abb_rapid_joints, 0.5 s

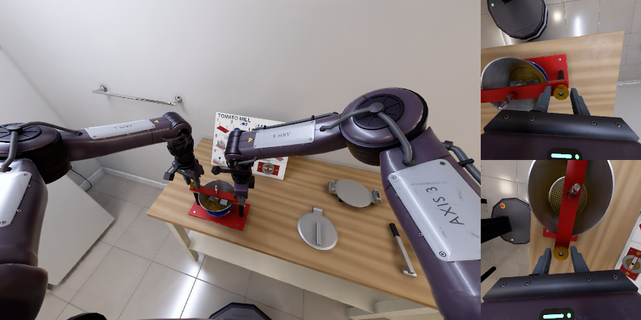R joints 105 -4 -129 77 -54 23 -98, 508 31 164, 1 0 -100, 100 3 1, 38. L joints 94 37 -111 79 -72 7 108, 554 235 164, 0 0 -100, 41 91 0, 38. Torso joints 882. Base. Head 4 45. Camera 139 8 735, 71 5 -71, 7 -100 0
T_ROB_R: MoveAbsJ [105.4,-4.4,-128.5,76.8,-54.0,22.9,-98.2], vmax, fine, tool0;
T_ROB_R: g_MoveTo 37.9;
T_ROB_L: MoveAbsJ [94.2,36.9,-111.0,79.1,-72.1,6.6,108.4], vmax, fine, tool0;
T_ROB_L: g_MoveTo 38.2;
Set_torso [881.5];
Set_base [0.0,0.0,0.0];
Set_head [4.3,44.7];

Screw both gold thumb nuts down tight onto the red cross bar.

T_ROB_R: MoveAbsJ [108.1,-5.8,-132.6,78.1,-48.6,25.9,-145.8], vmax, fine, tool0;
T_ROB_L: MoveAbsJ [90.9,37.6,-105.4,78.3,-75.3,3.5,157.7], vmax, fine, tool0;
